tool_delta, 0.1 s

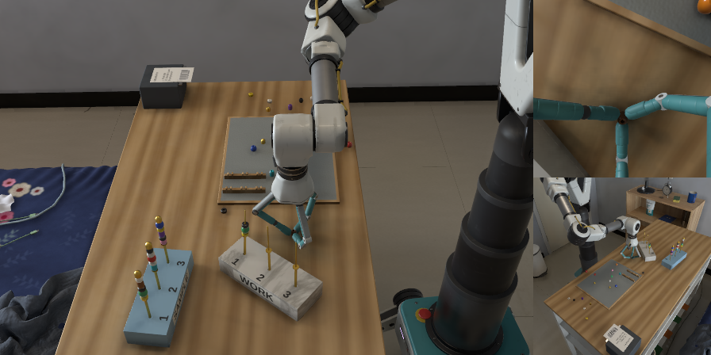R 26 946 857, 1 100 0, 99 -1 -16, 8, tips 0 -10 167, 9 6 167, -10 6 167. Base. Camera 1729, -2 66 75, 100 4 0

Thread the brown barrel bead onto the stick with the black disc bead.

R496497478500500500492t500502499i497499499m503499499
